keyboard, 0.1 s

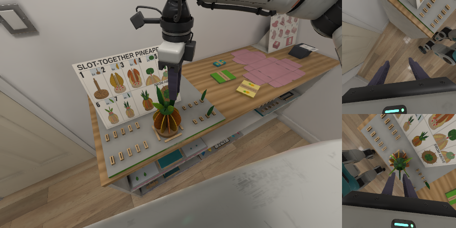R 12 274 306, 0 100 0, 29 0 96, 27. L -553 199 99, 0 100 0, 96 0 -29, 70. Base. Head -18 52. Camera 532, 0 79 62, 100 0 0

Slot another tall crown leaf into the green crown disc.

R> d2 r19 w1 e1 x1
